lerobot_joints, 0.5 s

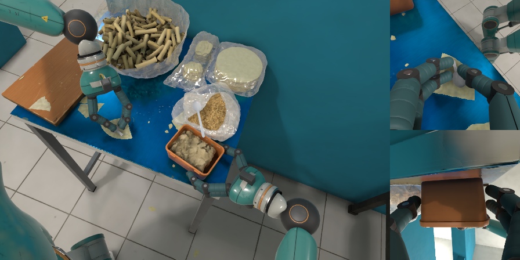R joints 84 28 -45 74 117 -69 -163, 480 136 30, -40 84 -36, -90 -43 1, 92, tips 0 -58 145, 12 50 147, -12 52 147. L joints -39 88 52 126 -54 58 -165, 311 317 33, 2 -62 -79, -100 -8 3, 5, tips 0 12 145, 12 -10 146, -12 -10 146. Torso joints 317. Camera 308 -48 629, 27 41 -87, 91 -41 9
{"right_j1.pos": 84.3, "right_j2.pos": 28.0, "right_j3.pos": -45.1, "right_j4.pos": 73.8, "right_j5.pos": 116.8, "right_j6.pos": -68.8, "right_j7.pos": -163.0, "right_grip.pos": 73, "right_thumb_x.pos": 0.0, "right_thumb_y.pos": -57.9, "right_thumb_z.pos": 145.4, "right_index_x.pos": 11.5, "right_index_y.pos": 50.0, "right_index_z.pos": 147.1, "right_middle_x.pos": -11.5, "right_middle_y.pos": 52.3, "right_middle_z.pos": 146.8, "left_j1.pos": -39.1, "left_j2.pos": 88.3, "left_j3.pos": 52.2, "left_j4.pos": 126.4, "left_j5.pos": -53.7, "left_j6.pos": 58.3, "left_j7.pos": -165.2, "left_grip.pos": 4, "left_thumb_x.pos": 0.0, "left_thumb_y.pos": 11.7, "left_thumb_z.pos": 145.0, "left_index_x.pos": 11.5, "left_index_y.pos": -9.9, "left_index_z.pos": 145.6, "left_middle_x.pos": -11.5, "left_middle_y.pos": -10.2, "left_middle_z.pos": 146.2, "t1.pos": 317.1}

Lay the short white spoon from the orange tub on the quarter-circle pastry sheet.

{"right_j1.pos": 84.3, "right_j2.pos": 28.0, "right_j3.pos": -45.2, "right_j4.pos": 73.9, "right_j5.pos": 116.8, "right_j6.pos": -68.8, "right_j7.pos": -163.0, "right_grip.pos": 84, "right_thumb_x.pos": 0.0, "right_thumb_y.pos": -61.9, "right_thumb_z.pos": 145.4, "right_index_x.pos": 11.5, "right_index_y.pos": 60.6, "right_index_z.pos": 146.8, "right_middle_x.pos": -11.5, "right_middle_y.pos": 60.5, "right_middle_z.pos": 146.5, "left_j1.pos": -39.1, "left_j2.pos": 88.3, "left_j3.pos": 52.1, "left_j4.pos": 126.4, "left_j5.pos": -53.8, "left_j6.pos": 58.4, "left_j7.pos": -165.2, "left_grip.pos": 17, "left_thumb_x.pos": 0.0, "left_thumb_y.pos": 20.3, "left_thumb_z.pos": 145.9, "left_index_x.pos": 11.5, "left_index_y.pos": -18.9, "left_index_z.pos": 146.6, "left_middle_x.pos": -11.5, "left_middle_y.pos": -18.2, "left_middle_z.pos": 146.2, "t1.pos": 317.1}
